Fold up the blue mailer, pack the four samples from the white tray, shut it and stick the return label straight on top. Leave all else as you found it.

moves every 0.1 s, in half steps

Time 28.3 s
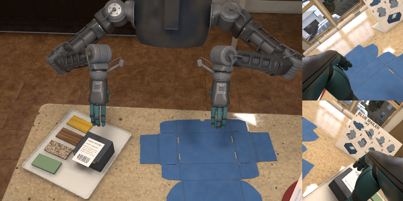C548 R454733454500600500491500400096t515488623i521606624m504606625r487607622e399734530 L558734450500600500507500600096t515512623i521394624m504394625r487393622e639721505

hold
E509501
E528503
E547505
E551505
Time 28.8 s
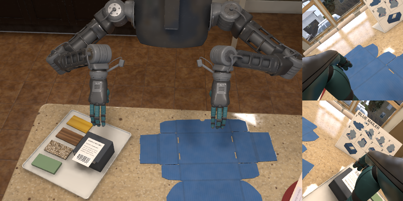C548 R454733454500600500491500400096t515488623i521606624m504606625r487607622e399734530 L558734450500600500507500600096t515512623i521394624m504394625r487393622e639721505

E538503
hold
hold
hold
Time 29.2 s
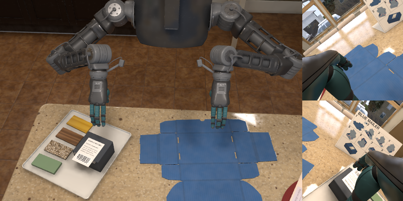C548 R454733454500600500491500400096t515488623i521606624m504606625r487607622e399734530 L558734450500600500507500600096t515512623i521394624m504394625r487393622e639721505

hold
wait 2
R500498500 L500498500
R500490500e500490500 L500490500e500490500
R500476500e500474500 L500474500e500474500
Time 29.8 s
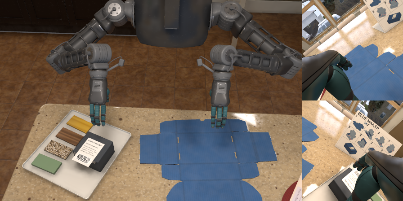C548 R454732454500600500491500400096t515488623i521606624m504606625r487607622e399733530 L558733450500600500507500600096t515512623i521394624m504394625r487393622e639720504

R500458500e500460500 L500458500e500460500
R500446500e502452496 L500448500e498452498
R500444500e502450496 L500446500e498452496
R500450500e500454498 L500450500e498454498
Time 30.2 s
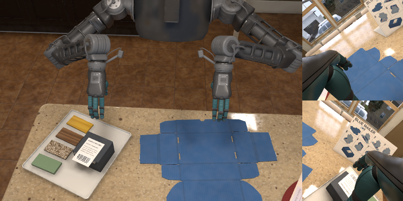C548 R454721454500600500491500400096t515488623i521606624m504606625r487607622e399724530 L558722450500600500507500600096t515512623i521394624m504394625r487393622e639711504

R500454500e500456498 L500454500e500454498
R500460500e500460500 L500460500e500458500
R500462500e500460502 L500462500e500460500
R500458500e500458502 L500458500e500458500
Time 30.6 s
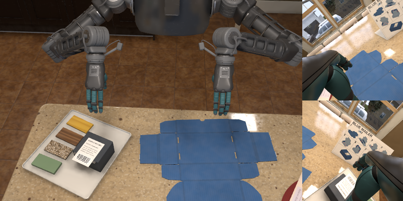C548 R454713454500600500491500400096t515488623i521606624m504606625r487607622e399716530 L558714450500600500507500600096t515512623i521394624m504394625r487393622e639703504

R500456500e500456500 L500456500e500456500
R500458498e500458500 L500458500e500456500
R500468500e498462504 L500468500e502462504
R500482500e499472506 L500482500e502472504
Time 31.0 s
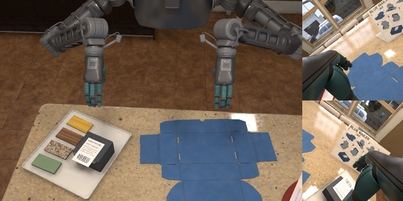C548 R454705454500600500491500400096t515488623i521606624m504606625r487607622e399707530 L558706450500600500508500600096t515512623i521394624m504394625r487393622e639694504

hold
hold
hold
hold
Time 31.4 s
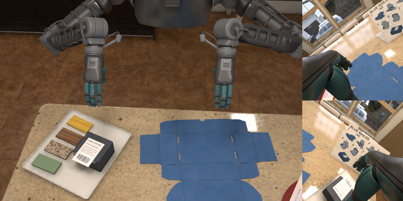C548 R454705454500600500491500400096t515488623i521606624m504606625r487607622e399706530 L558706450500600500507500600096t515512623i521394624m504394625r487393622e639693505

hold
B498500500
B489500500
B473500500
B457500500
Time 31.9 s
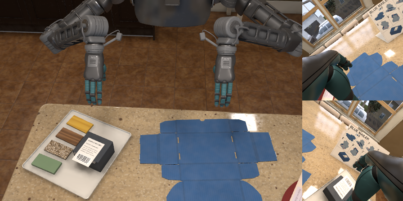C548 R454705457500600499491499400096t515488623i521606624m504606625r487607622e399706535 L559706454500600500507500600096t515512623i521394624m504394625r487393622e640693509

B445500500
B441500500
B443500500
B452500500
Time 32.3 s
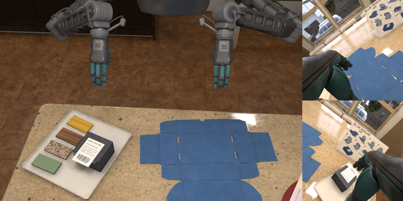C548 R456705481500600500491500400096t515488623i521606624m504606625r487607622e401706557 L561706477500600501508499600096t515512623i521394624m504394625r487393622e641693531

B467500500
B485500500
hold
hold
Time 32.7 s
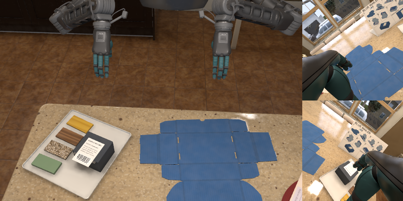C548 R457705490500600500491500400096t515488623i521606624m504606625r487607622e402706566 L561706486500600500507500600096t515512623i521394624m504394625r487393622e642693540

hold
hold
hold
hold
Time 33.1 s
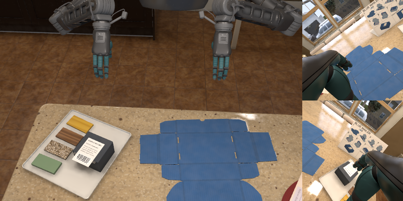C548 R457705489500600500491500400096t515488623i521606624m504606625r487607622e402706565 L561706485500600500507500600096t515512623i521394624m504394625r487393622e642693540

hold
Li498500500m500512501r500507501
Li496500500m500543488r500533498
Li495500500m501558464r501561474
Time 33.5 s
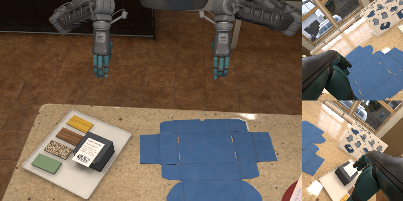C548 R457705489500600500491500400096t515488623i521606624m504606625r487607622e402706565 L561706485500600500507500600087t515512623i518395624m504426620r488417622e642693540

Lm502542455r502554453
Li498500500m502518467r499528452
Lm501504486r500507473
Lm500502493r501501489
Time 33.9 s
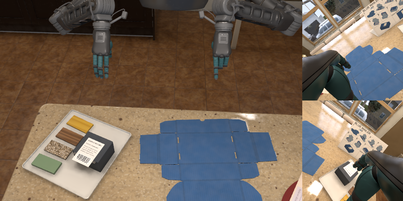C548 R457705489500600500491500400096t515488623i521606624m504606625r487607622e402706566 L561706485500600500507500600072t515512623i515395624m506456578r489460570e642693540

Lm500501495r501500495
Rm500499500
Ri498500500m500488501r500494501
Ri496500500m500457488r500467498
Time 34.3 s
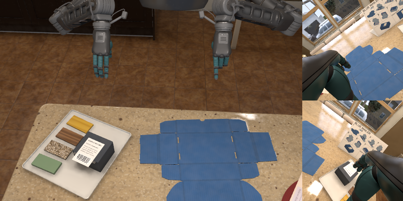C548 R457705489500600500491500400096t515488623i520606624m504598626r487602622e402706565 L561706485500600500507500600072t515512623i515394624m506457574r490460566e642693540

Ri495500500m502442464r502439474
Rm502458455r502446453
Ri498500500m502482466r505472451
Rr501493474
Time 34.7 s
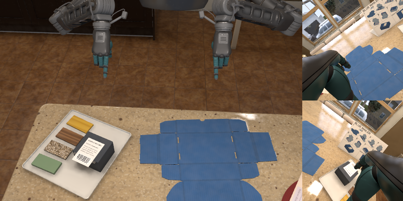C548 R457705489500600500491500400072t515488623i516605624m506545580r490540573e402706566 L561706485500600500507500600072t515512623i515394624m506457574r490460566e642693540

Rm500498493
Rr500500495
R511512493498498500500t500510501i500490501 L511512489502502500500t500490502i500510502
R534536479496492500500t500512501i500489501 L533534463504504500500t500488502i500511502
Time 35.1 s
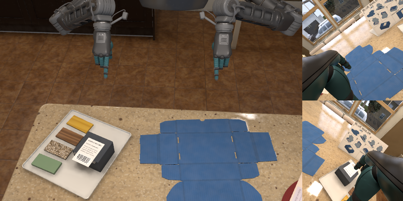C548 R458706488500600499492499400062t515494624i515599625m506543575r490540566e402706565 L562708484500600501508499600063t515507624i515401625m506457574r490460566e643693540

R555558467496486498500t500513500i500487499 L555556441506508499500t500487501i500513500
R563566462494482499500t500510496i500487489 L564564432506508499500t500491497i500511493
R563566460494482499500t500511490i500485483 L562564432504508500500t500491492i500511488
R561566462494484499500t501512484 L560564434504510498500t500489485i501511484
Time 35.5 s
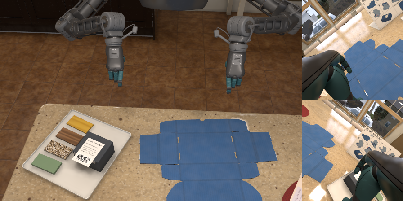C548 R471719481500600496504496400037t515509618i516579611m506543575r490540566e408712563 L575720471501600505514495599040t516492620i516418616m506457574r490460566e647695546

R563564460494484499500t500507489 L564564432504510498500t501490485i500503492
R563566462492484499500t500504492 L562564432506508499500t500496491i500503494
R563566462492484499500t499502499i500498499m500500499 L562564432506508499500t499498498i499501500
R563566462492484499500t500501498i500500499 L560564434506508499500t500495500i501506499m500500498r500500498
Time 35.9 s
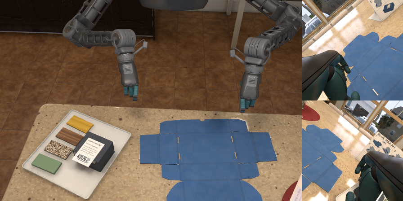C548 R483733473502600491515491402029t516516608i516577607m506543574r490540566e415718560 L588733458502599510520490597030t515485609i516422609m506457574r490460566e648697547

R563566460494484499500 L562564434504510498500t500498500i500501500m500499500r501500500
R561566460494484499500i500501500 L560564432504510498500t501494498i501505498m500500498r500500498
R561566460492482499500 L560564432504508500500t500502498i500497498m500500501r500500501
R561566462492482499500 L560564432504508500500i500497499
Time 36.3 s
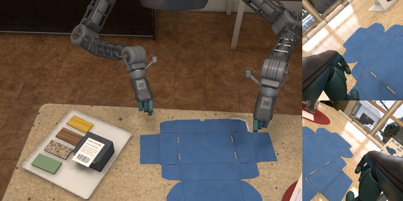C548 R496746465503599487527487404030t516516607i516578607m506543574r490540566e424723557 L600746445503599514526486595026t516482607i516424607m506456573r490460565e643700544

R563566462494484497500 L562564434504508498500
R563564460494484497500 L562564432506508497500
R551552467494486499500 L549552443504508498500
R526528482 L527528467
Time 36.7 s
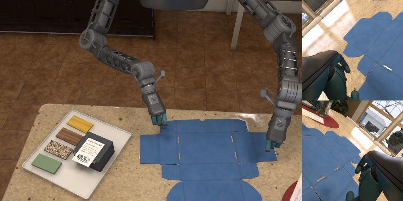C548 R507758458506599485536483408030t516516607i516578607m506543574r490540566e433726554 L612757433505598517532482593029t516484607i516422607m506456574r490460566e633702536

hold
hold
hold
hold
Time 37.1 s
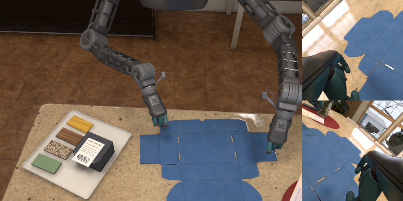C548 R507758457506599484536483408030t516516607i516578607m506543574r490540566e434727553 L612758433506599516532483593029t516484607i516422607m506456574r490460566e632702535

hold
hold
R500500498
hold
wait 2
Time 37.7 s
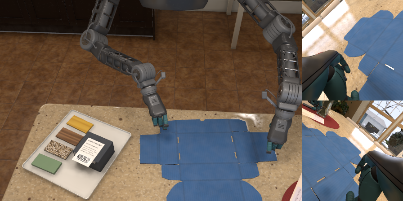C548 R507758457506599484536483408030t516516607i516578607m506543574r490540566e434727553 L612758433506599516532483593029t516484607i516422607m506456574r490460566e632702535

R500512500t499495508i499508513e496498500 L498514502t500505508i499492513
R498526502t500490515i499512518 L498526504t500510515i499490518
R498536504t499490515 L498536504t498510515
R501536506t500494509i500504505 L500534504t500507509i500496505
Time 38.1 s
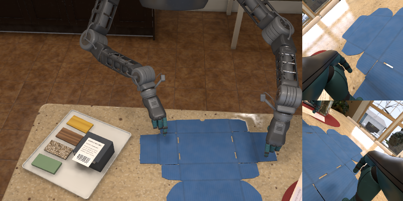C548 R507763458506599484536483408046t515505622i515590625m506543574r490540566e434727554 L612763433506598516532483593045t515494622i515411625m506456574r490460566e632704536

R502532502t501497503 L500534504t501503503e498506500
R498534502t501499501 L500534504
R498536502500502500500t500498500 L500532504t500502500
R498534504t499499500 L498534504t499502500
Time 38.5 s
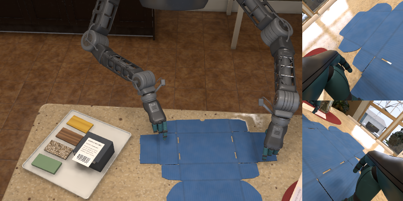C548 R507770458506599484536483408049t516503624i515591625m506543574r490540566e435729556 L612770434506598516532483593049t516497624i515410625m506456574r490460566e631705536

R498532504t499499500 L498534504
R498534502 L498534502
R500534502 L498534504
R504532498 L496532504
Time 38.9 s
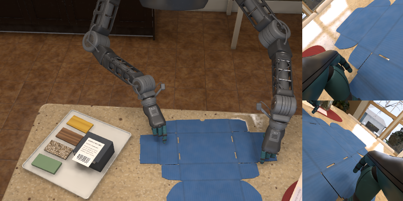C548 R507776459506599484535483408049t515503624i515591625m506543574r490540566e436731557 L611776435506598516532483593049t515497624i515410625m506456574r490460566e629708536

R511522491 L491522509
R517512490 L488512519500502500500
R516506517500502500500 L493504535
R510504549 L501502550500504500500
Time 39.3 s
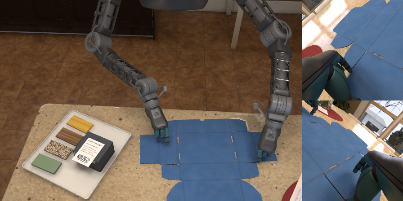C548 R510778459506599484535483408049t514503624i515591625m506543574r490540566e438732557 L610778439506599516532483593050t515497624i515409625m506456574r490460566e632710539

R506504572500504500500t502502500 L504502562
R505504576500504500500t502500500 L502502564502504502500
R505504574500506500500e474518545 L500502562502504502500
R503504574t502498500 L498502562502506502500
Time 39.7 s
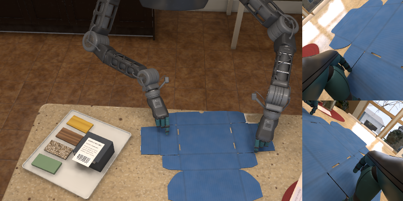C548 R510778473505599484532483407047t514505624i515591625m506543574r490540566e434736565 L610778452506599516535483592050t515497624i514408625m506456574r490460566e642710549

R497504575500504500500t502497500 L492502563i501502500e542486540
R493504575500504500500 L487500561500504500500
R487504574500504500500t502497500 L481502560500504500500
R482504572500504500500t501496500 L477502556502504500500i501502500
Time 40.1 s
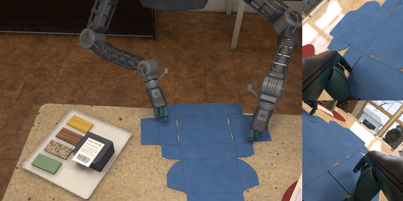C548 R509778487505598483530482406047t516505624i515591625m506543574r490540566e428739574 L607779463507599515538483591050t515497624i515409625m506456574r490460566e650707557

R474504569500504500500 L470500551502504500500
R468504567500504500500 L464502549i501502501
R460504564500504500500 L458502546500504500500i501501501
R457502558500504500500e450482547 L456502544
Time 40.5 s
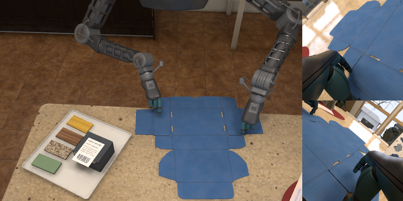C548 R502779500505598483527482405051t516501624i515591625m506543574r490540566e421738585 L600778473507599515540483590049t515497624i515410626m506456574r490460566e653706561

R455500554 L456502542502504502500
R456500550502502500500t499501500 L457502540i501500500
R471500535t499502500 L472502527502502500500
hold
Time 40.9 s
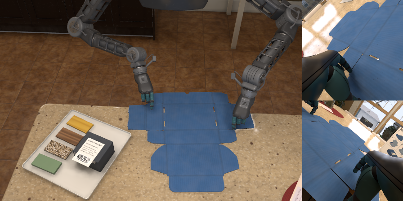C548 R495779508505598483526483405050t515502624i515591625m506543574r490540566e412734593 L593778479507599515541483590049t515497624i515410626m506456574r490460566e654706563

hold
Li501500500
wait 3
Li501499500
R498502502
